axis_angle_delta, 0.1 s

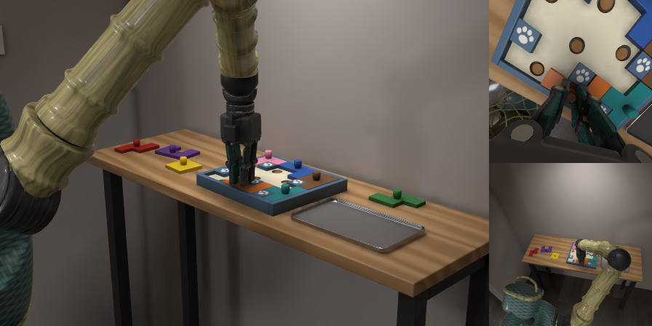R 645 -230 54, 1 0 -100, 17 -99 1, 15. Base. Camera -530 -1276 597, 71 63 -31, 66 -75 -1

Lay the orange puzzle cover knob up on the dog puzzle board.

position: 0.0 0.0 -0.2; rotation: 0.04 0.76 -0.64 0.1; gripper: 2.7
base: 0.0 0.0 0.0
